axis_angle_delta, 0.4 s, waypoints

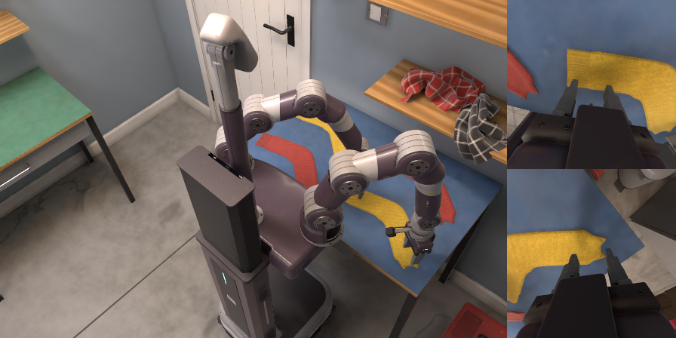R 257 -404 812, 0 1 -100, -58 -81 -1, 50. L 336 -119 811, 0 0 -100, 20 -98 0, 50. Base. Camera -498 -601 2066, 41 51 -76, 70 -70 -9

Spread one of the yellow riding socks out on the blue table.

right position: 1.2 1.5 -2.9; rotation: -0.11 0.20 -0.97 2.9
left position: 0.9 1.0 -3.0; rotation: 0.17 0.22 0.96 0.5
base: 0.0 0.0 0.0
